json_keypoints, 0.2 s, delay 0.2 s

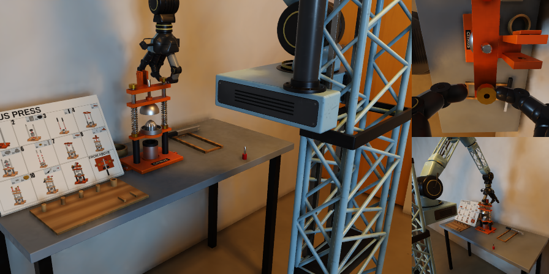R 648 4 305, 1 1 -100, 100 -7 1, 39, tips 0 -31 158, 30 124 157, 0 32 161, -30 117 164. Base. Camera -519 963 629, 66 -67 -34, -71 -71 1
{"arm": {"points": [646.5, 3.4, 424.6, 618.3, 6.2, 304.3, 677.3, 2.3, 304.9], "thumb": [0.0, -30.9, 157.5], "index": [30.3, 124.3, 157.0], "middle": [0.0, 31.6, 160.8], "ring": [-30.3, 116.7, 163.8]}, "base": [0.0, 0.0, 0.000]}

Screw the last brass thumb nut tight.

{"arm": {"points": [646.8, -16.0, 423.5, 621.9, -13.0, 303.3, 674.1, -16.9, 303.8], "thumb": [0.0, -30.9, 157.7], "middle": [0.0, 25.3, 158.8], "ring": [-30.3, 121.1, 159.7]}, "base": [-0.1, 0.0, 0.000]}
